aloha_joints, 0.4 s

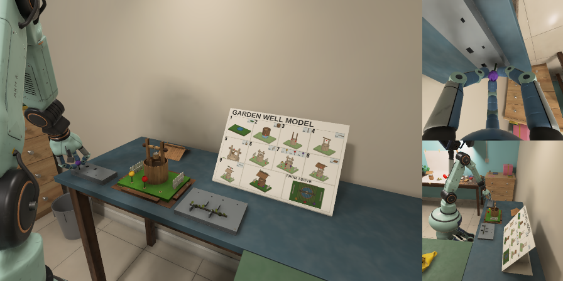R joints -45 15 127 -70 15 -8, 342 315 56, 39 20 -90, -46 89 0, 18, tips 0 -16 147, 15 9 147, -15 8 147. Torso joints 184. Base. Camera -148 -398 454, 87 31 -37, 35 -94 4
[-0.779, 0.258, 2.216, -1.228, 0.260, -0.145, 0.13, 0.000, -0.016, 0.147, 0.015, 0.009, 0.147, -0.015, 0.008, 0.147, 0.184, 0.000, 0.000, 0.000]

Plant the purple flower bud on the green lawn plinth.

[-0.786, 0.214, 2.206, -1.058, 0.286, -0.317, 0.11, 0.000, -0.015, 0.146, 0.014, 0.009, 0.146, -0.014, 0.008, 0.146, 0.184, 0.000, 0.000, 0.000]
